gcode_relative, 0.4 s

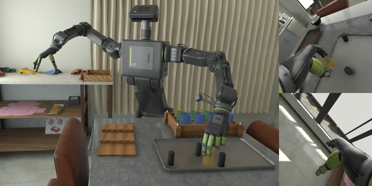R 356 -524 1007, 0 0 -100, 78 -63 0, 96, tips 15 -12 123, 21 106 124, 4 106 125, -13 107 122, -28 104 102. L 613 493 822, 0 0 -100, -99 16 0, 52, tips 15 -13 125, 24 -80 126, 6 -81 125, -10 -40 66, -22 -39 59. Base. Camera 1437 520 1219, -91 -35 -24, -37 93 4

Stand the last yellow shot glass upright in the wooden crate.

T2 G91 G1 X0.0 Y0.0 Z0.0 A0.0 B0.0 C0.0 S40.2
T2 M100 (thumb) -1.0 -6.7 0.1
T2 M100 (index) -0.2 7.8 0.0
T2 M100 (middle) 0.0 6.5 0.1
